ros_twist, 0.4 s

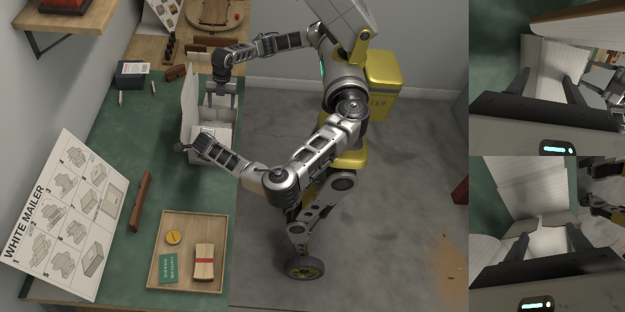R 437 -93 91, 0 9 -100, -100 3 0, 75. L 470 131 102, 6 -63 -77, -8 -77 63, 65. Base. Camera 352 977 1082, 1 -64 -77, -100 -6 4

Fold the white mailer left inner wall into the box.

right_twist: {linear: {x: 0.000, y: 0.000, z: 0.000}, angular: {x: 0.00, y: 0.00, z: 0.00}}
right_gripper: {position: 0.075}
left_twist: {linear: {x: -0.004, y: -0.031, z: -0.036}, angular: {x: 0.63, y: -0.29, z: 0.09}}
left_gripper: {position: 0.062}
cmd_vel: {linear: {x: 0.000, y: 0.000}, angular: {z: 0.000}}
